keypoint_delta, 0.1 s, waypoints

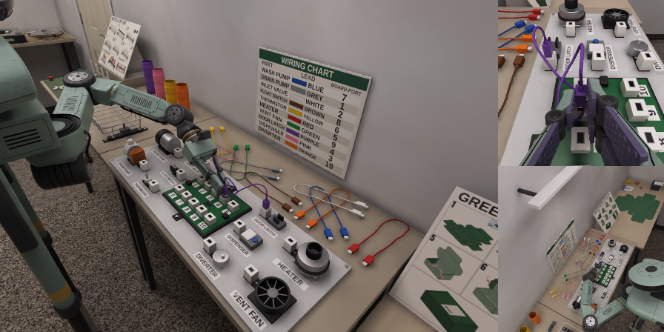R -66 512 655, 55 52 -65, -76 -1 -65, 12. Base. Camera 1450, 2 57 82, 100 -3 0

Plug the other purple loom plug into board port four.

R502500496493500494511500509 B500500500
